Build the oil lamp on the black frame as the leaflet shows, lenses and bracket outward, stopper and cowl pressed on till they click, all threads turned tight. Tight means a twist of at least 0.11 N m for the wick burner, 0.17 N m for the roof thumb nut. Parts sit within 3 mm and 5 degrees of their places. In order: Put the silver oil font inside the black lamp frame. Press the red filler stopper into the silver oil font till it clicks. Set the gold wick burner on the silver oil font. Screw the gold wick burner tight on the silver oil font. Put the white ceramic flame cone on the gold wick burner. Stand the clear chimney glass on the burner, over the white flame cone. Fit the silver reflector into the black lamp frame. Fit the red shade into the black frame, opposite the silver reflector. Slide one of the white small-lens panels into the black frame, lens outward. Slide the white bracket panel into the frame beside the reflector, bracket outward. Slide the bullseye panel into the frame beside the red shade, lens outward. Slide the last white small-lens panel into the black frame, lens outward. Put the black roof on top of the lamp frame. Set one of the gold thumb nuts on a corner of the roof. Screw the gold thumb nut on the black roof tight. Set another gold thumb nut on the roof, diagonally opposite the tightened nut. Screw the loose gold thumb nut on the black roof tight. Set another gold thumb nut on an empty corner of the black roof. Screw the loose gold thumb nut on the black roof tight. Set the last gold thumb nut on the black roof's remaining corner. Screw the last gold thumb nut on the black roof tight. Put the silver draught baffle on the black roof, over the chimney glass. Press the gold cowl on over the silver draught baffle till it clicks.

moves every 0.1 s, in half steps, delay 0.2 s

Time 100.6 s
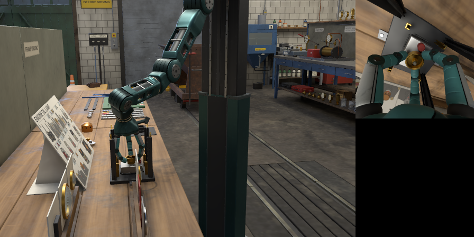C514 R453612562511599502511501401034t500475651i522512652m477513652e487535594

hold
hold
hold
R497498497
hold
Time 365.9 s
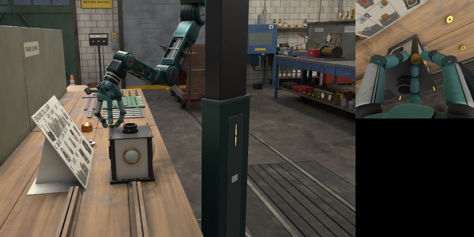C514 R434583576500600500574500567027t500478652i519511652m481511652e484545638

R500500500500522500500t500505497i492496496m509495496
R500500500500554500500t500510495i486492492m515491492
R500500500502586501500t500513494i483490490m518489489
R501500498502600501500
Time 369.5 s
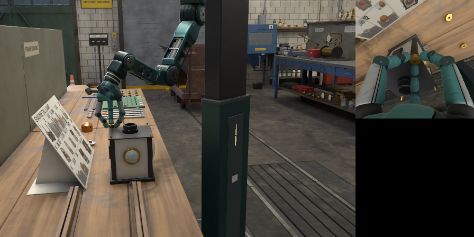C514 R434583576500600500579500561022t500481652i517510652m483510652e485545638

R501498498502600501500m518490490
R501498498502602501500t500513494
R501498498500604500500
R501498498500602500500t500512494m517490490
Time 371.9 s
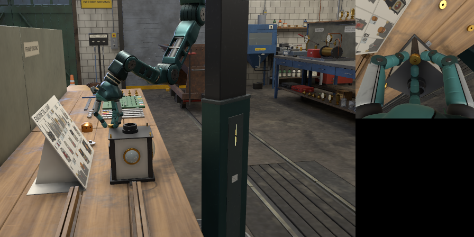C514 R434583576500600501585499553029t500477652i520511652m480511652e484545638

R499500502500498500500
hold
Rt500502500i499499500m502499500
R502502501501504498500t500504500i497498500m504498500
R502502501501508498500
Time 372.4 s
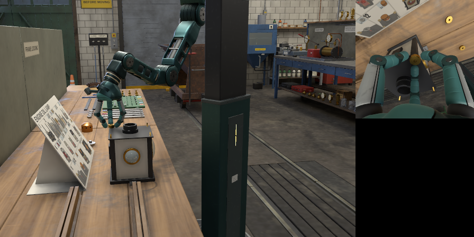C514 R434583576500600500574500567029t500477652i520512652m480511652e484546639

R502500501500512500500t500503500i497498500m503498500
R500500500500522500500i498499499m503498498
R500500500500554500500t500506497i492496496m509495495
R500500500502586501500t500509495i488493493m513493493
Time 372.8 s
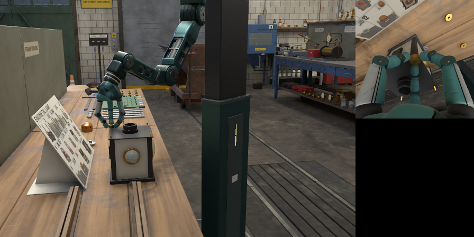C514 R434583576501600500581499559022t500481652i517510652m483510652e485545638

R500500500502600501500t500510495
R500498500502604501500t500510495i487493493m514492492
R500498500502604501500t500512495i486492493m516491492
R500498500501604503500t500512494i485491492m517490491
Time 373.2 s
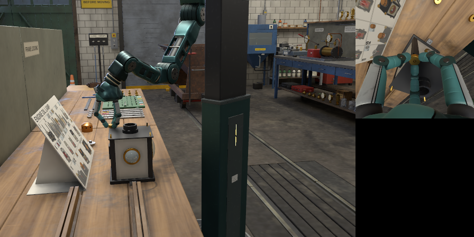C514 R434584576501600500600499502019t500482651i516509651m484509651e485539630

R500498500499600502500m516490491
R498498499500594500500
R498498499500562500500
hold
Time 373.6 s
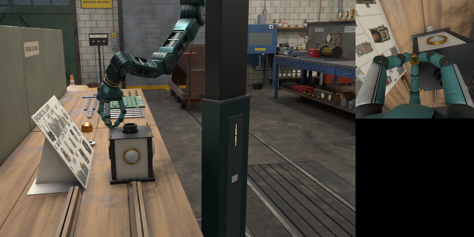C514 R434584576500600500573500432019t500482651i515509651m485509651e479525620

R500496500500504500500
hold
Rt500508496i490494494m511493494
R500498500500496500500t500504499i496497498m505497498
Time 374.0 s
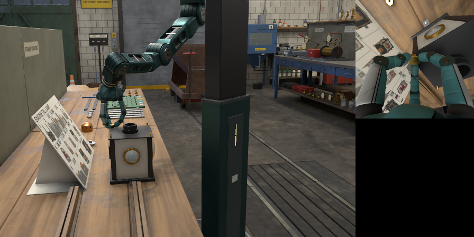C514 R434584576500600500559500419019t500482651i515509651m485509651e478521619

R500498500500492500500t500499500i501500500m499500500
R500498500500488500500
R500498500500482500500t500499500i501501500m499501500
R500500500500452500500t500499500
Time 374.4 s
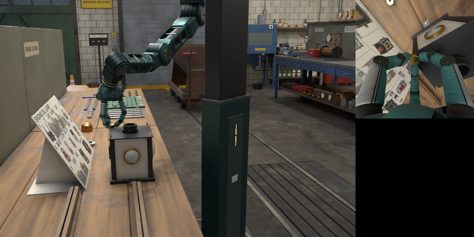C514 R434583576500600500562500422022t500481652i517510651m484509652e479522619

R500502500498418499500
R501500503500402500500t500499499
R501500503500398500500
R499500502500396500500
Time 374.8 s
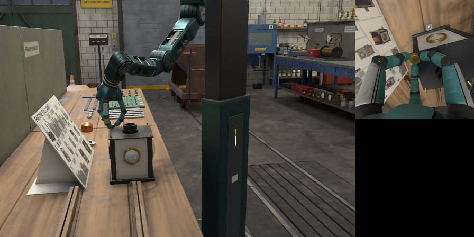C514 R434583576501600500590499456024t500479652i518511651m483510652e483535626

R499502502500396500500t500499501i501500500m498501500
R499502502498398499500
R499500502498400499500t500499501m498501500
R499498502499432502500i501501500m498501500
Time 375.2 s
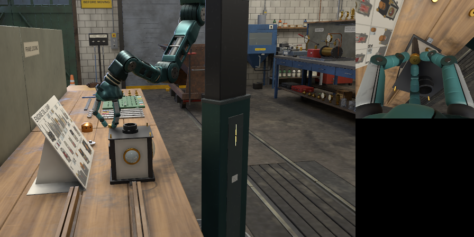C514 R434583576501600501594499533025t500478651i518511651m482510652e485544636

R500500500499474502500t500499501i501501501
hold
R500500500i501501501m499500501
Rt500499500
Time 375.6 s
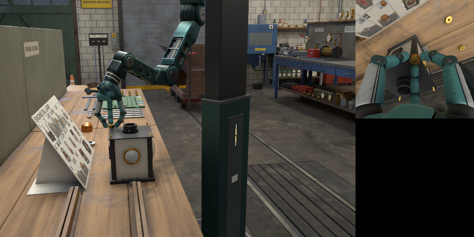C514 R434583576499600500574500568029t500477652i520511652m480511652e484546639

hold
R501500503
R501502503
R501502503
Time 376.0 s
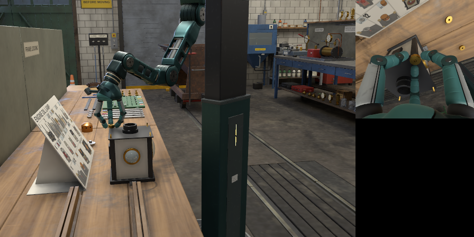C514 R434583576500600500574500567030t500476653i520512652m479512653e484546639

hold
hold
R500500500501504498500t500502500i499499500m502499500
R500500500500508500500t500505500i496498500m505497500
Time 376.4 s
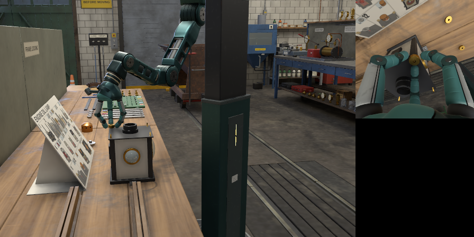C514 R434583577500600500574500567030t500476653i520512652m479512653e484546639

R500500500500512500500t500501500i499499500m501499500
R500500500500522500500t500505498i494496497m507496497
R500500500500554500500t500509496i488493494m512493494
R500500500500586500500t500514493i482490490m519489489
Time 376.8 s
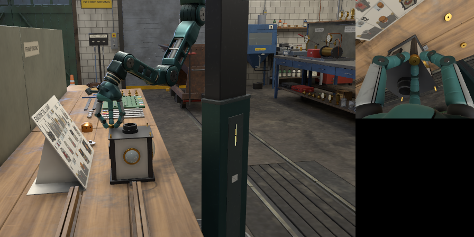C514 R434584577500600500581499559024t500480652i517510652m482510653e485545638

R500498500500600500500t500512495i486492493m516490491
R498498499502604501500t500513494i485491492m518490490
R499498497502604501500
R498498499502604501500
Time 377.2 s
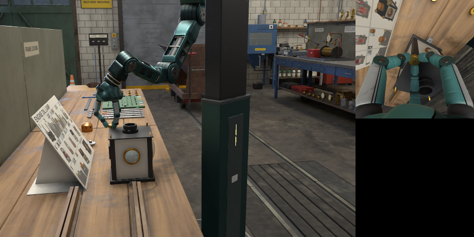C514 R434584577501600500600499492019t500482651i515508651m484509652e485539630

R498498499500604500500
R498498499500596500500
R497498501502560501500
hold
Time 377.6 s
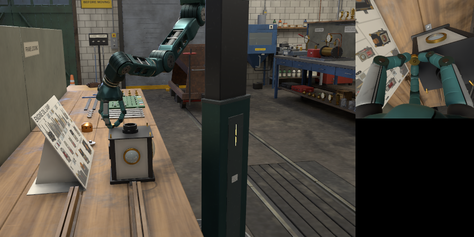C514 R434584577501600500566500425019t500482651i515509651m484509652e479524620

hold
hold
R497498501498496499500t500506498i492495496m509495496
R498498499498492499500t500499500i499500500m501500500
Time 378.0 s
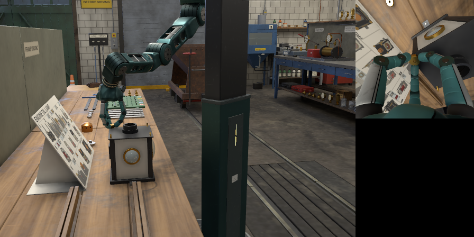C514 R434584577500600501559501419019t500482651i515509651m484509652e478521618

R497498501500486500500i501500500m499500500
R497498501500476500500t500499500i501501500m499501500
R500500500498444499500t500498499i501501499m498501499
R501502498498412499500t500498500
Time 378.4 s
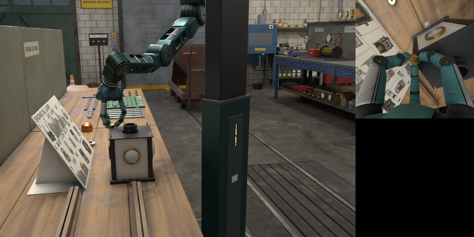C514 R434583576500600501571500430023t500481651i518510652m483510652e479524620

R501502503498398499500
R502500501500396500500
R502500501500396500500
R500500500498398499500t500499501i501501501m499501501
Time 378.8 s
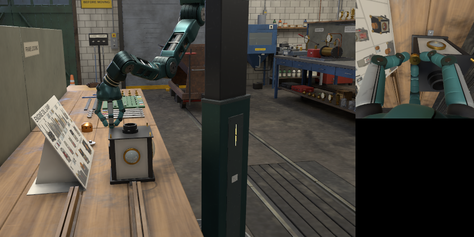C514 R434583576501600501600499499025t500479651i518510651m481511652e484539630

R499502502498398499500t500498501i502501501
R499500502497404501500
R499500502497440501500
Rt500499500m499500500
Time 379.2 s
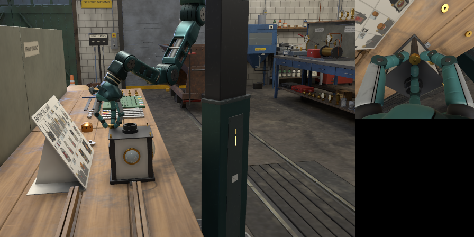C514 R434583576500600500579499561028t500477652i519511652m480511652e485545638

R500500500500498500500i501501500
hold
R500500500
R499500502
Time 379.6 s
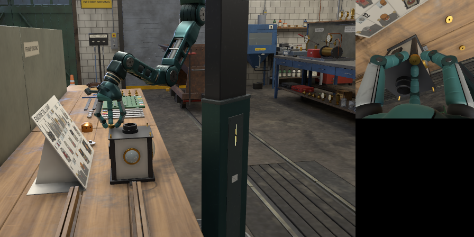C514 R434583576500600500574500568030t500477652i520512652m480512652e484546639

R499500502500502500500t500505500i497498500m504498500
R499500502500506500500
R502500501500510500500m504498500
R500500500500516500500t500501500i499500500m502499499
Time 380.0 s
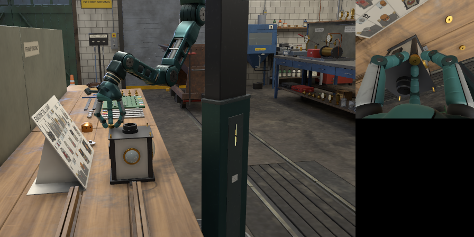C514 R434583577500600500575500566025t500480652i519511652m482511653e484546639

R500500500501538498500t500504498i495497498m507496497
R500500500503572499500t500506497i493496497m508495496
R500500500502594501500
R500500500502602501500t500507497i493496496m509495495
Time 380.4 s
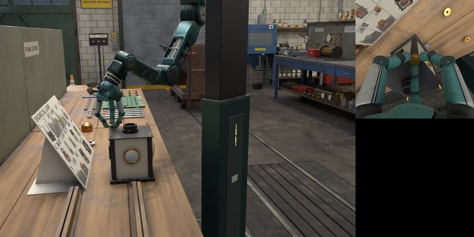C514 R434584576501600500595499531020t500482652i516509651m484509652e485544636

R500500500502604501500t500508496i491495495m511494494
R500500500502604501500t500509495i490494494m512493493
R500498500500602500500t500511495i488493493m514492492
R498498499500602500500t500512494i486492492m516491491
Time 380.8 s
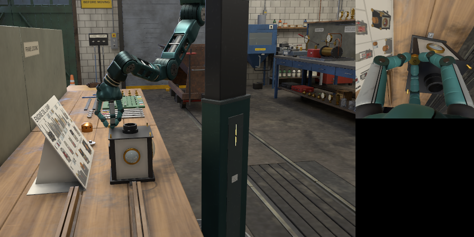C514 R434584577501600500589499454019t500482651i515509651m484509651e483535626

R497498501502580501500t500513494m516490491
R499496502501538503500
hold
R499498502500500500500
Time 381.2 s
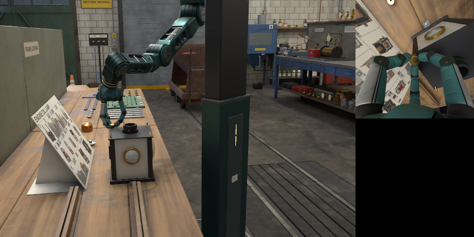C514 R434584577500600501560500420019t500483651i515509651m484509651e478522619

Rt500507497i491495496m511493495
Rt500508496i490494495m512493494
R498498499500498500500t500504498i495497498m506496497
R498498499500494500500t500501500i499500500m501500500
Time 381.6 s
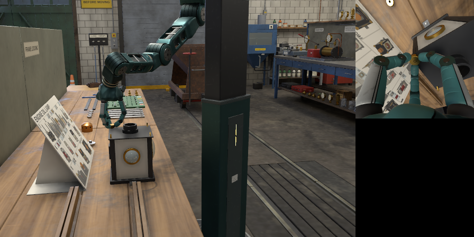C514 R434584577500600501559501420019t500483651i516509651m484509652e478521619

R498498499498490499500t500499500i501500500m499500500
R500500500498484499500i501500499m499501499
R500500500500462500500t500498499i501500499m498501499
R500502500500428500500
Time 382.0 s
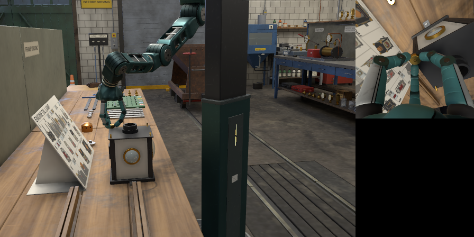C514 R434583576500600500565500424023t500481652i518510652m483510652e479523620

R502502501498406499500t500499500
R501500503500398500500
R501500503500396500500
R499500502498396499500t500499501i500500501m499500501
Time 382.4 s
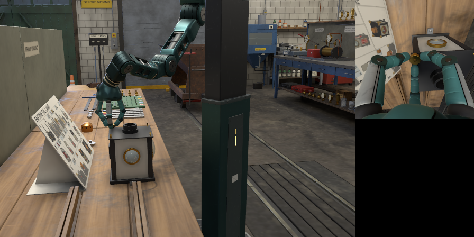C514 R434583576501600501598499479025t500480651i518511651m481511651e484537628

R500502500498396499500t500498501i501501501m499501501
R500500500499396502500t500497501i502501501
R499500502499420502500
R499500502498464499500m499501500
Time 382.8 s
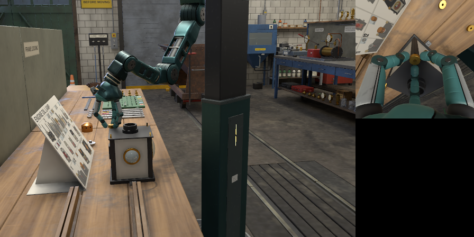C514 R434583576500600501584499555028t500478652i519511652m480511652e485545637

R499500502498492499500
hold
hold
R500500500500504500500t500505500i497498500m503498500
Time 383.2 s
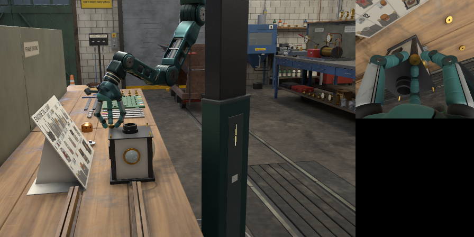C514 R434583576500600500574500568030t500477652i520511652m480512652e484546639

R502502501500508500500
R502500501500514500500m504498500
R500500500501524498500m501499500
R500500500501554498500t500506497i494496497m507496497
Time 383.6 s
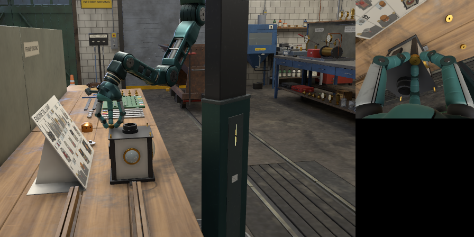C514 R434584576500600500578500563023t500481653i517510652m482510652e485546639

R500500500502586501500t500508496i490494495m510494495
R500500500502600501500t500507497i492495497m509495496
R500498500502604501500t500508497i491495496m510494495
R500498500502604501500t500509496i489494495m512493494
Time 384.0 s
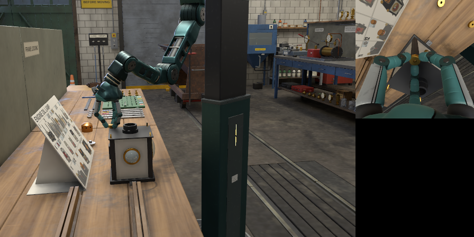C514 R434584577501600500599499512020t500482652i516509651m483510652e485542633

R501500498502602501500t500511495i487493493m513492493
R501498498500602500500t500512494i486492492m515491492
R500498500499596502500t500514493i484491490m516490490
R500498500502560501500m516491491
